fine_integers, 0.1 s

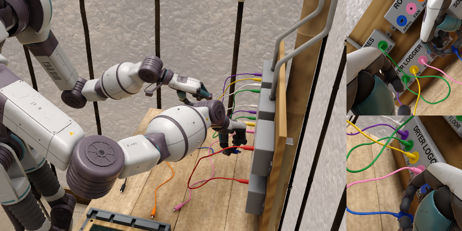R 786 -8 88, 19 -7 -98, 75 66 10, 2, tips 25 42 134, 33 71 136, 9 56 78. L 667 180 170, 49 15 -86, -84 33 -42, 14, tips 24 -34 133, 26 -83 135, 9 -54 93. Base. Camera 571 -1038 872, -1 85 -52, 100 2 0
78568,-824,8764,12245,26676,183,162,2461,4158,13360,3270,7110,13627,895,5610,7848,66667,18028,16992,-15579,21115,-2349,1429,2410,-3380,13334,2584,-8260,13520,869,-5439,9263,0,0,0

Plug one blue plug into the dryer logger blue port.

77646,-1962,8058,14502,25693,106,0,2713,5987,12464,3026,5385,12513,897,5608,7858,66685,18034,17034,-15577,21104,-2344,1439,2353,-3372,13298,2582,-8311,13561,871,-5453,9244,14,-5,-3
